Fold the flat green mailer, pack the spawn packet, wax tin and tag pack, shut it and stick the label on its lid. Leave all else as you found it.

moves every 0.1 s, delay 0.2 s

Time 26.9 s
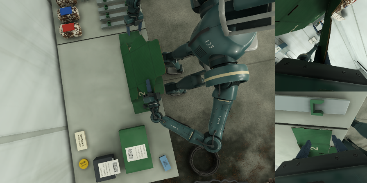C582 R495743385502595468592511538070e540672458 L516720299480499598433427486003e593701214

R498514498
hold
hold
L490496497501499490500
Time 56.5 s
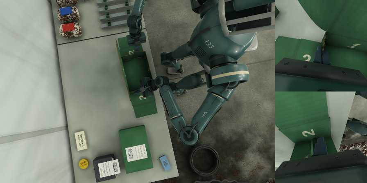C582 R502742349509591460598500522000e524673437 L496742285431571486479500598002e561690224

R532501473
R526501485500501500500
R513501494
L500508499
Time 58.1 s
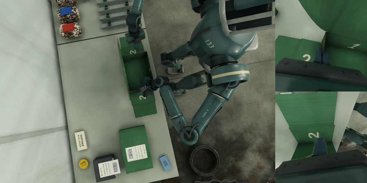C582 R500740356508595471593503537000e525669438 L496742285431571487481500598002e561689224

R488496521510467507500
R487498525506465504500
R486501527503464501500
R486503527501463500500
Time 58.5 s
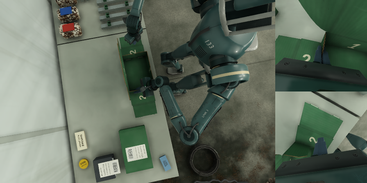C582 R496737365501600497563502578000e523664433 L496742285431571487481500598002e561689224

R486503527500463500500e509502517
R487505527500463500500
R487507526500465500500
R491519522500475499500
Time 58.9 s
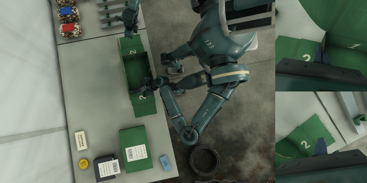C582 R490738376500600500516500599000e526666440 L496742285431571487481500598002e561689224

R493530517500488500500
R496533511
R498525505
R499513501
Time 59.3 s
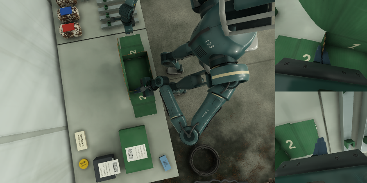C582 R486745386500600499480501598000e529670444 L496742285431571487481500598002e561689224

R500509500
hold
hold
R502506499
R504504497
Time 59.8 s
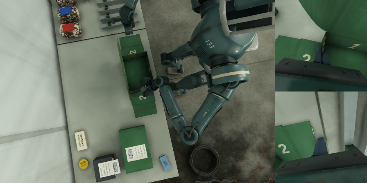C582 R486750387499600499480500598000e528672445 L496742285431571486480500598002e561689224

R505503492500501499500
R506502488
R505497488
R502490492500500500500
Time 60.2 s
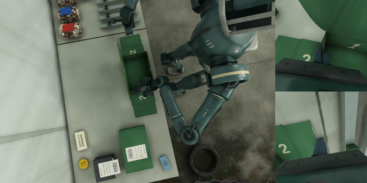C582 R487750386500600500481500598000e528672444 L496742285431571486480500598002e561689224

R501483492
R501480491e500488498
R501482491
R501488493
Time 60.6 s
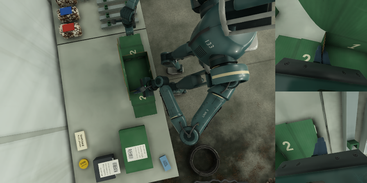C582 R488745384500600501481499598000e528671443 L496742285431571486480500598002e561689224

R499506501
R498522509
R498526508
R499519502
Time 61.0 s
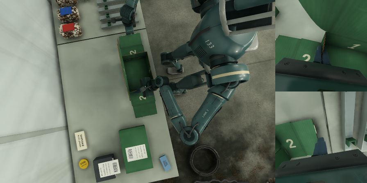C582 R488744384500600501481499598000e528668443 L496742285431571486480500598002e561689224

R500508496
R501502495499500500500
R501495493497500500500
R502486491493500499500
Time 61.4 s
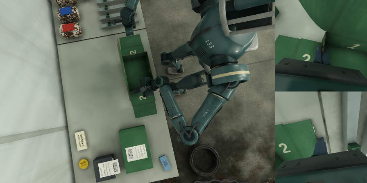C582 R487750386499600500481500598000e528672444 L496742285431571486480500598002e561689224

R501475489487500500500
R502468484482500500500
R502467481479499500500
R503469480479499499513
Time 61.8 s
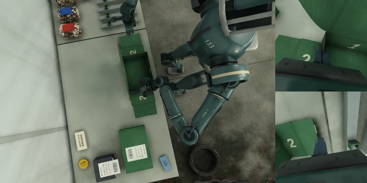C582 R488743383500599488481511597000e530671447 L496742285431571486480500598002e561689224

R503471478479499499500e511499512
R503473475479499499526e509501510
R504478472479498500500
R504485470480498500521
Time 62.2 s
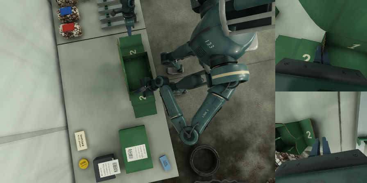C582 R489730375501592461480539590014e536671453 L496742285431571486479500598002e561689224

R504493469480498500500
R503499469480498499518
R503505471481497499500
R502509474483497500518
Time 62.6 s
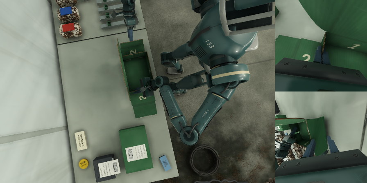C582 R491724363502577436477563575044e537675456 L496742285431571486480500598002e561689224

R502513477485498500500
R503513479488499500518
R509509476493499500500
R516504472497499500507e492501491
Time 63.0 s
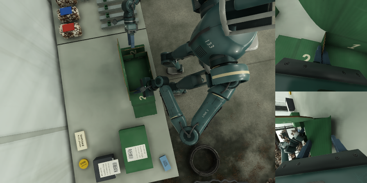C582 R492728353505560420475578557071e537685454 L496742285431571486480500598002e561689224

R515502470
R509502472503500500496
R504505480512502503500
R501507489521504506493
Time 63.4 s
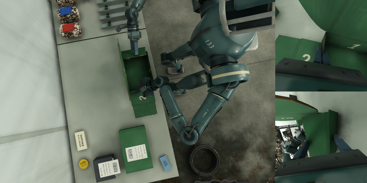C582 R497729342506556417475581553082e534687451 L496742285431571486480500598002e561689224

R499507496526505508500
R497507498527506510493
R496509499527507511500e485453459
R495509500527508512493
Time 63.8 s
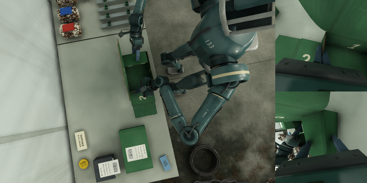C582 R498732338498575433472563572072e527674442 L496742285431571486480500598002e561689224

R493510501526508513500
R492511501524508514495
R492514501521508513500
R492517501517508511495
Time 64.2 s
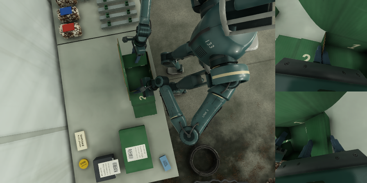C582 R497735337475592471474522594054e521657424 L496742285431571486480500598002e561689224

R493522502510505507500
R495523503503502504495
R497517505
R498508506500500500488
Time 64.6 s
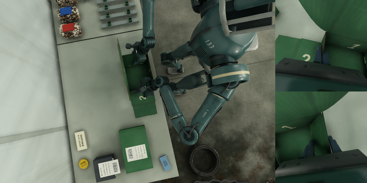C582 R494742338461592492481500598045e519654407 L496742285431571486480500598002e561689224

R498503507
R498501508500500500484
R498500507
R497501508501500500490
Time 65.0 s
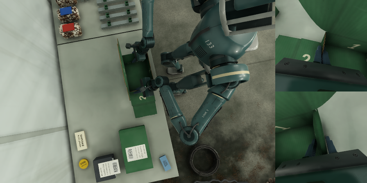C582 R493746340460591492481501598028e518657408 L496742285431571486480500598002e561689224

R498501505502500500490
R498501504502500500491
hold
R499501500500500500497
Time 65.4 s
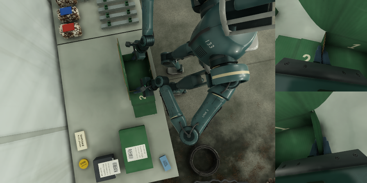C582 R493745342460591492481501598010e518656410 L496742285431571486480500598002e561689224

hold
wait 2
R499502500500500500504
R500506500
R500510500
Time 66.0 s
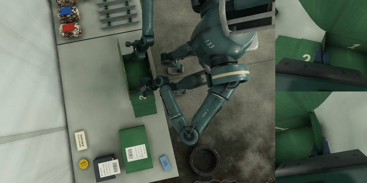C582 R493745342460591492481500598009e518656410 L496742285431571486480500598002e561689224

R500511499500500500497
R500512500500500500494
R499512500
hold
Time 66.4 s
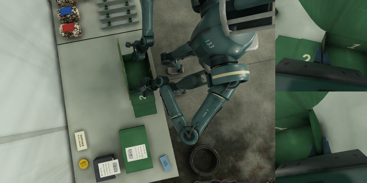C582 R493747342460591492481500598010e518657410 L496742285431571486480500598002e561689224

hold
R499512500500500500497
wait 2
R499507500e500500496 L500506499499499501524
R499503500 L501505499
L502503500
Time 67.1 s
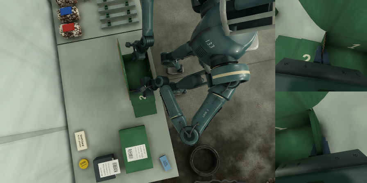C582 R493747342460591492481500598009e518658410 L496742285431571486480500598004e561689224

L504497500
R499502500 L510480501
L516461499500500499500
L520459488502500492500
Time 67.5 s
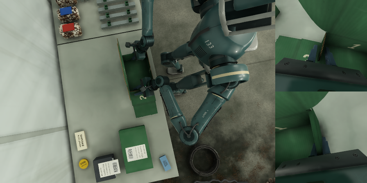C582 R493747342460591491480500598009e518657410 L496742285431571485479500598026e561689224

R499502502 L524471475504500483500
R498502510 L526486462505500473500
R496502520 L525495457506501468500
R494502526 L516498471506501477500
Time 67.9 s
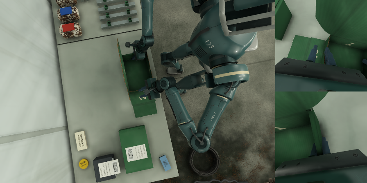C582 R493747342460591491480501598009e518657410 L505728280440579487480500598026e569681218

R494503525e504504526 L507502487504500488474
R496505520e503506521 L501516487503500486500
R497507515e501508512 L500530477504500478500
R498508508 L500538472504500476500
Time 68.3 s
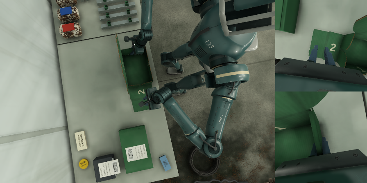C582 R491747352460591492481501598009e520657418 L512727268469595494481499598018e579677214

L500540475503500480500
L501537483502500489500
L501532489
L501524495
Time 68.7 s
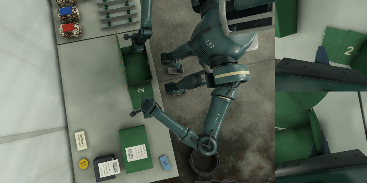C582 R490747354460591491481501598009e520657422 L512742257499600500481500598000e575680215

L500517499
L499509500
hold
hold
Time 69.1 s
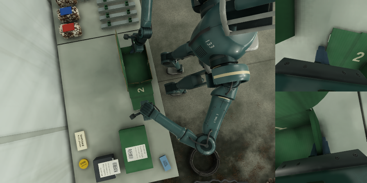C582 R490747354460591491481501598009e520657422 L512750255499600500481500598000e575683216

L499505501
L499503502
L498503506
L497501510500501500500
L497496512
L498490508500500500500
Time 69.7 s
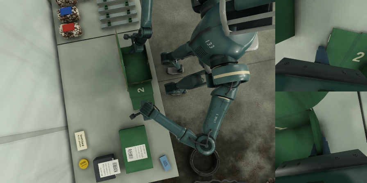C582 R490747354460591492481501598009e520657422 L512750255500600500481500598000e575683216

L498483506
L498481507e498491500
L497482508
L498487506
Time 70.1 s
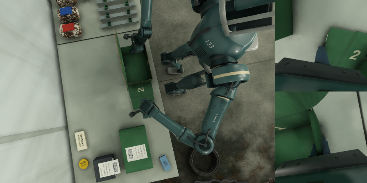C582 R490747355460591492481500598009e521657422 L512748258500600499481501598000e573682216

L500505497
L502522490
L501526491
L499518497
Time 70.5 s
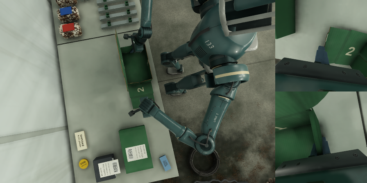C582 R490747355460591492481500598009e521657422 L512743259500600499482501598000e573680216

L498509503
L499501505
L498494507503500501500
L498486508506500502500
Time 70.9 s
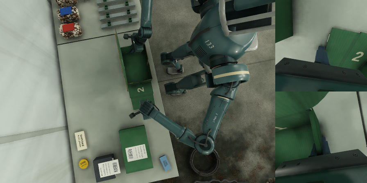C582 R490747355460591492481500598009e521658422 L512750256500600500481500598000e574683216

L497475510512500505500
L496468514517501506500
L495466517519501507500
L495469519519501508513
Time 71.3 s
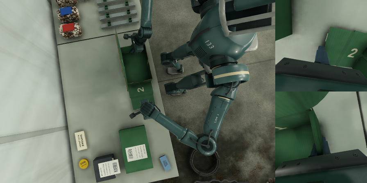C582 R490747355460591492481500598009e521657422 L512745259497600507481492598000e577682215

L495471522520501508500
L494473524520501507524
L493478527519502507500
L492485529519502507519
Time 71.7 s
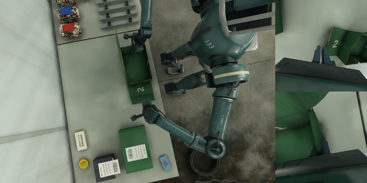C582 R490747355460591492481500598009e521657422 L510732265487593533485465592012e584680212

L492493530519502507500
L491499530518502507518
L492505528517503507500e498507501
L492509526516503507519e495506502
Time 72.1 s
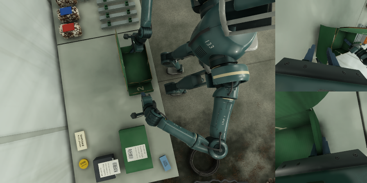C582 R490747355460591492481500598009e521657422 L508725277480579557492440580040e586681212

L493513521514502506500e496510502
L494513520512501504518e494513503
L499509525507501502500e492509503
L504504532502501501506
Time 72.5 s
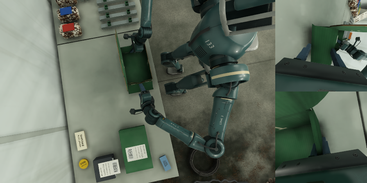C582 R490747355460591492481500598009e521657422 L505728287475562575501423564068e585685212

L503502534
L498502530498500500496
L496505520489498498500
L497507511478496497492
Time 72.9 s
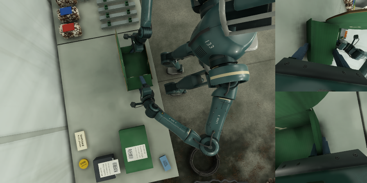C582 R490747355460591492481500598009e521657422 L505730299475556579503419559083e581688214

L497507504472495498500
L496508501471494499493
L495509499471493500500
L494509498471492501492e463481524
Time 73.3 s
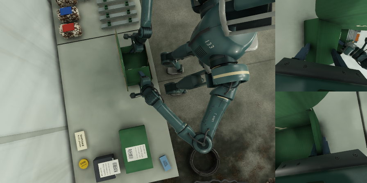C582 R490747355460591492481500598009e521657422 L504732305473575561499437578072e571683218

L493510497471492503500
L493511497473492504495
L493514497476492504500
L493516496480492504496
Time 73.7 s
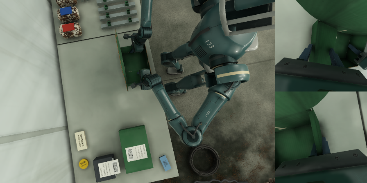C582 R490747355460591492481500598009e521657422 L503735305467592523491473596058e556676226

L494522496488495503500
L496524495495498502495
L499517494499500501500
L500508494500500500488
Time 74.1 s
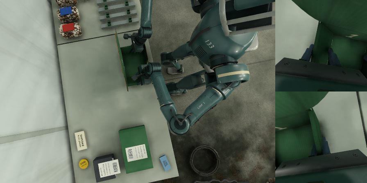C582 R490747355460591492481500598009e521657422 L500741304461592493481499598049e545675237

L501503493
L501501492500500500483
L501501492
L500501490499500500490
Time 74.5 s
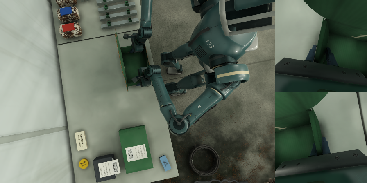C582 R490747355460591492481500598009e521657422 L500746301460591493481500598033e546677236

L500502493498500499490
L500502494498499499490
hold
L499502498499500500497
